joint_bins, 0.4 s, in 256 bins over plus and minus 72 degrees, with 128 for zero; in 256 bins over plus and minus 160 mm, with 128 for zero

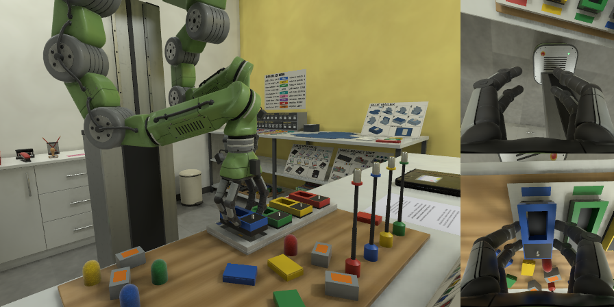R joints -27 -15 29 92 132 132 81, 378 -43 816, 0 0 -100, 20 98 1, 48, tips 18 -31 146, 18 33 146, -18 32 146, -18 -31 146. L joints -8 -67 53 123 54 -140 149, 221 180 916, 0 0 -100, -4 -100 0, 49, tips 18 33 147, 18 -32 147, -18 -32 147, -18 32 147. Torso joints 754. Base. Camera 717 -518 1057, -61 78 -17, 79 61 -3

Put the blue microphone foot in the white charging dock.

128 129 126 128 130 125 130 67 128 128 128 128 128 128 128 128 128 128 128 128 128 128 128 128 128 128 128 100 128 128 128 128 128 128 128 128 128 128 128 128 128 128 128 128
